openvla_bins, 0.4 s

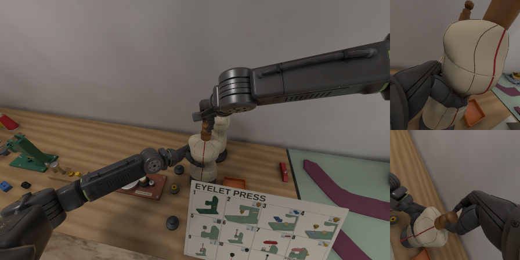R 36 -17 488, 1 67 74, -34 -69 64, 15, tips 14 19 104, 13 56 106, 5 38 59, -9 35 52, -18 34 46. L 34 110 619, 86 48 19, -24 70 -67, 58, tips 12 -7 105, 18 -81 107, 3 -74 106, -11 -76 103, -23 -76 91. Base. Camera 709, 0 -69 -73

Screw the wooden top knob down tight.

128 128 128 128 128 128 65 120 121 129 134 135 130 128 128 128 128 128 128 128 128 128 128 128 128 128 128 128 135 128 128 128 128 128 128 128 128 128 128 128 128 128 128 128 128 128 128
